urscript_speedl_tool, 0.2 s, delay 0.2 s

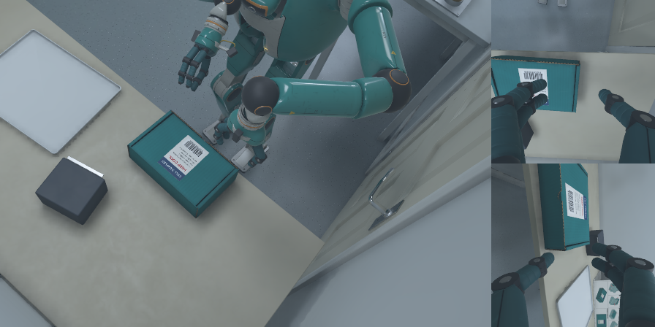R 18 975 687, -34 50 -79, -34 -85 -39, 53, tips 0 -35 145, 12 34 147, -12 34 146. L 137 917 470, -3 100 1, 76 3 -65, 72, tips 0 45 146, 12 -44 147, -12 -44 147. Base. Camera 1963, 15 89 42, 99 -17 0

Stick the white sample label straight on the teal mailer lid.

speedl(in_tool([0.000, 0.000, 0.000, 0.00, 0.00, 0.00]), a=5) # right
rq_move(149) # right
set_thumb([0.000, 0.000, 0.000]) # right
set_index([0.000, 0.000, 0.000]) # right
set_middle([0.000, 0.000, 0.000]) # right
speedl(in_tool([0.000, 0.000, 0.000, 0.00, 0.00, 0.00]), a=5) # left
rq_move(108) # left
set_thumb([0.000, 0.000, 0.000]) # left
set_index([0.000, 0.000, 0.000]) # left
set_middle([0.000, 0.000, 0.000]) # left
set_base([0.000, 0.000, 0.00])
